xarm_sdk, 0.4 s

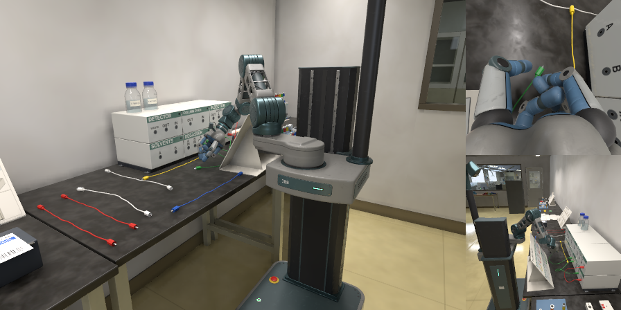R 16 -507 847, 67 -20 -72, -52 -81 -26, 10, tips 0 -41 157, 5 0 151, 0 -13 139, 23 0 98. Base. Camera 1014 349 1250, -79 -54 -29, -56 83 -2
arm.set_servo_cartesian([15.6, -507.0, 846.7, -160.3, -40.3, -45.6])
arm.set_gripper_position(51)
arm.move_thumb(0.0, -41.2, 157.3)
arm.move_index(4.6, 0.0, 150.7)
arm.move_middle(0.0, -12.6, 138.6)
arm.move_ring(23.3, 0.0, 97.9)
base.move(0.0, 0.0, 0.0)

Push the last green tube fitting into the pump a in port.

arm.set_servo_cartesian([26.0, -512.0, 823.2, -159.9, -40.0, -44.6])
arm.set_gripper_position(89)
arm.move_thumb(0.0, -41.8, 157.3)
arm.move_index(-9.3, 0.0, 140.0)
arm.move_middle(0.0, -5.7, 144.5)
arm.move_ring(23.3, 0.0, 97.8)
base.move(-0.2, 0.0, 0.0)
